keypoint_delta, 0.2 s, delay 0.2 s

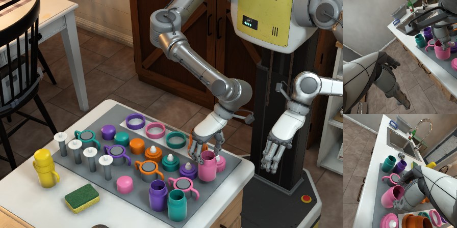R 77 1246 1320, 1 100 0, -90 0 -44, 39, tips 14 22 134, 26 77 135, 7 77 135, -11 44 68. L 280 1184 1253, 0 100 0, 63 0 78, 104, tips 9 10 133, 25 -112 135, 7 -113 135, -11 -113 131. Base. Camera 1366, -2 63 78, 100 3 0

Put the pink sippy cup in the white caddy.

R468420542487500494514500508t502522495i499488497m499489497r500501495 L500500500501499501501499501 B500500500
